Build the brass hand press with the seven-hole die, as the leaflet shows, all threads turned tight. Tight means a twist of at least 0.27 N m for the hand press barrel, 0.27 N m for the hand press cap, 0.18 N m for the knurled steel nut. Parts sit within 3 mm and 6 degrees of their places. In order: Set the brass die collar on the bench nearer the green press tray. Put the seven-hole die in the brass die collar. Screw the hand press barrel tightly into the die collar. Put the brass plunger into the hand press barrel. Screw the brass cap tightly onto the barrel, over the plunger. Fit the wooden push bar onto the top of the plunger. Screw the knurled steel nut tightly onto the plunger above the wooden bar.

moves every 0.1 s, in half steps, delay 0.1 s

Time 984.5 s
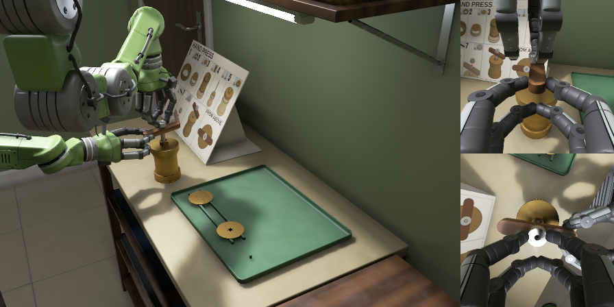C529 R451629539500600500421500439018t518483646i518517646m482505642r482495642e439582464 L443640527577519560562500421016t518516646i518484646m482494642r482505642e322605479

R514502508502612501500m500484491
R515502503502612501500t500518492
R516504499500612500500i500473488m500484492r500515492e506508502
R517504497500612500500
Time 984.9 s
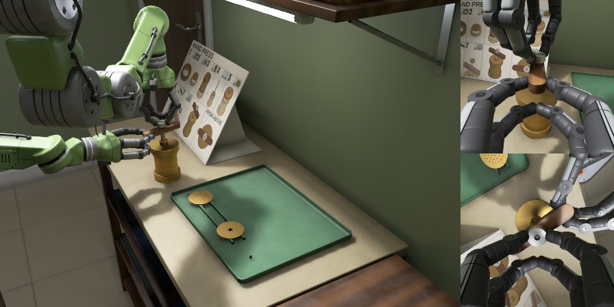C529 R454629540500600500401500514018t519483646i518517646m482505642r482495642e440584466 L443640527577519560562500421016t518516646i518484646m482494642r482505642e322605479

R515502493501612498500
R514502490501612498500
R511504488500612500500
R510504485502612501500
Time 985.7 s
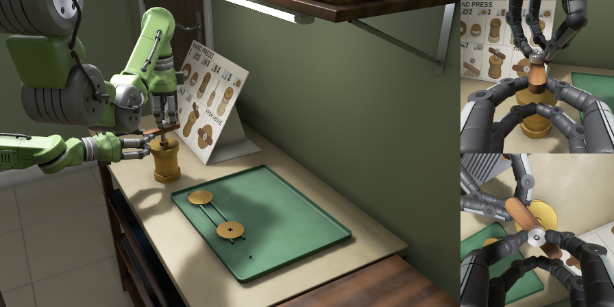C529 R457629535500600500518500598018t518482646i518517646m482505643r482494642e442591463 L443640527577519560562500421016t518516646i518484646m482494642r482505642e322604478

R496502485500596500500e495508487 Le500502500
R494502488498576499500
R496502492498544499500
hold
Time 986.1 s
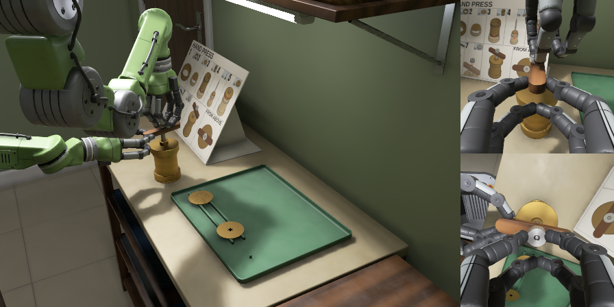C529 R456629533500600500566500575018t518483646i518517646m482505643r482495642e441592462 L443640527577520560562500421016t518516646i518484646m482494642r482505642e322605479

R501502498500504500500
hold
hold
Rt500515494i500480492m500488494r500512494
Rt500505498i500493498m500496498r500504498
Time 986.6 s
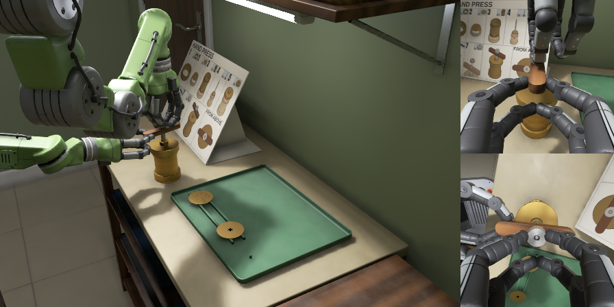C529 R456629533500600500568500573020t518482646i518517646m482506643r482494643e441592462 L443640527577519560562500421016t518516646i518484646m482494642r482505642e322605479

Rt500499500i500501500m500501500r500499500
R501502498500496500500t500499500i500501500m500501500r500499500
R501498498500488500500t500499500i500502500m500502500r500499500
R503494500500474500500t500498500i500502500m500502500r500498500
R504494505501450498500t500495500i500505500m500507501r500493501
R504496508501428498500t500495500m500512502r500488502
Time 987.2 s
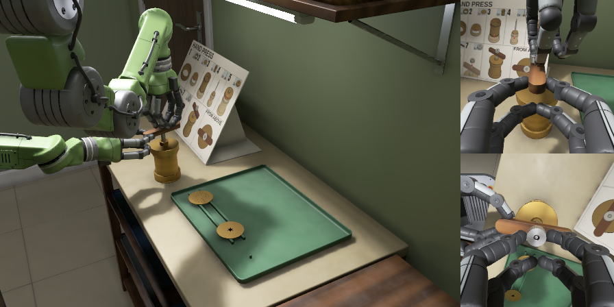C529 R457629533500600500558500582025t518479646i518520646m482508643r482492643e441591462 L443640527577520560562500421016t518516646i518484646m482494642r482505642e322605479

R502498511500408500500t500498500i500503500m500512502r500488502
R502498514498398499500t500501500m500509502r500491502
R500498514500392500500m500506502r500494502
R495498514500392500500
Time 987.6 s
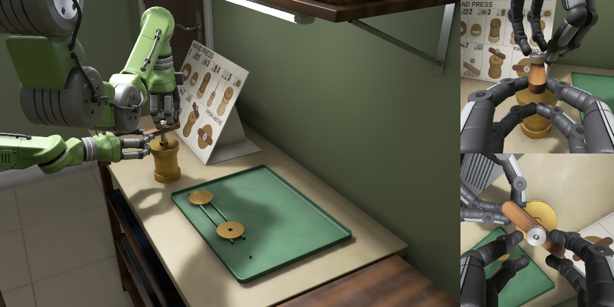C529 R458629536501600500494500600031t518476646i518523646m482521646r482479645e441588464 L443640527577519560562500421016t518516646i518484646m482494642r482505642e322605479

R494500513500390500500
R492498511500390500500
R487498508500392500500
R485498507500392500500e494478501 Le500500500
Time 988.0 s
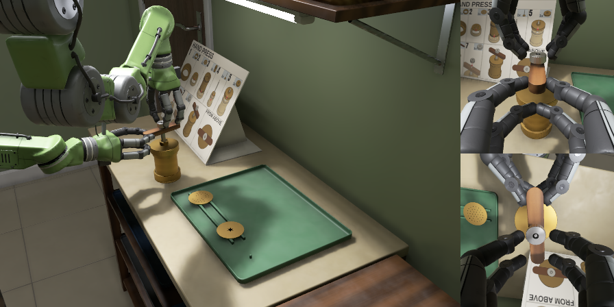C529 R456629539500600500425500566030t518477646i518523646m482523647r482477646e441584466 L443640527577519560562500421016t518516646i518484646m482494642r482505642e322605479

R485500504500392500500
R484498501500392500500
R482498497500390500500
R483498493500390500500
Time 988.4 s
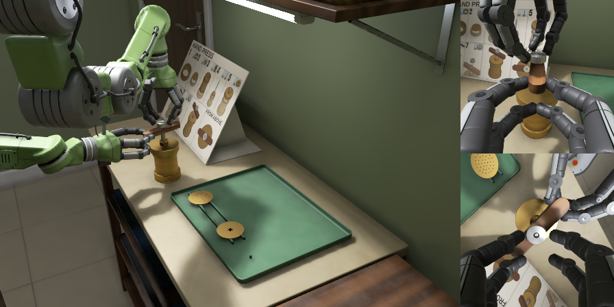C529 R453629540501600500400500494030t518477646i518523646m482523647r482477646e439580466 L443640527577519560562500421016t518516646i518484646m482494642r482505642e322605479

R485500490500392500500
R486500488500392500500
R488498486500390500500
R491498484500390500500
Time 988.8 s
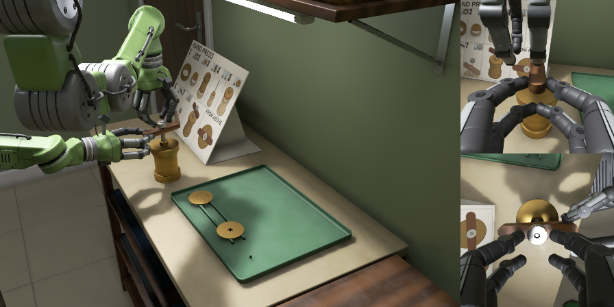C529 R450629539501600500434500425030t518477646i518523646m482523647r482477646e438578463 L443640527577519560562500421016t518516646i518484646m482494642r482505642e322605479

R494500481500392500500
R497498481500392500500
R500498483500392500500
R503498482500394500500e500480486 Le500500500
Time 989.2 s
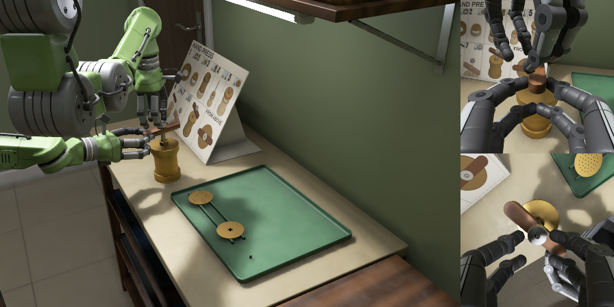C529 R449629535501600500507500400030t518477646i518523646m482523647r482477646e437576459 L443640527577519560562500421016t518516646i518484646m482494642r482505642e322605479

R504500483500408500500e500482486
R506500487500426500500
R503498492500456500500
R501498496
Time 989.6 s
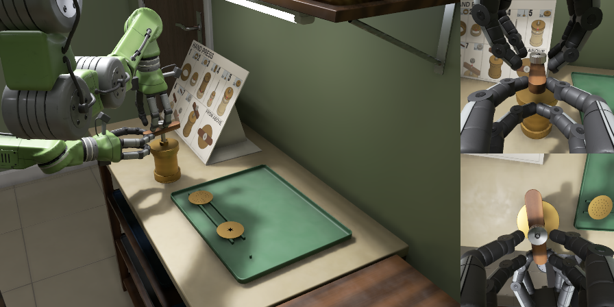C529 R450629533500600500563500422030t518477646i518523646m482523647r482477646e438573457 L443640527577519560562500421016t518516646i518484646m482494642r482505642e322604479

hold
hold
R501498498t500504500i500496500m500495500r500505500
hold
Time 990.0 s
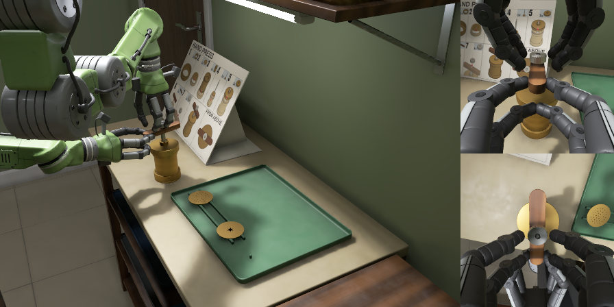C529 R450629533500600500565500424029t518478646i518523646m482522647r482478647e438573457 L443640527577519560562500421016t518516646i518484646m482494642r482505642e322604479

R502500497t500504500m500495500
R501500498500502500500t500504500i500496500m500495500r500505500
R501500498500506500500t500499500
R498500499500514500500t500501500i500499500m500499500r500501500
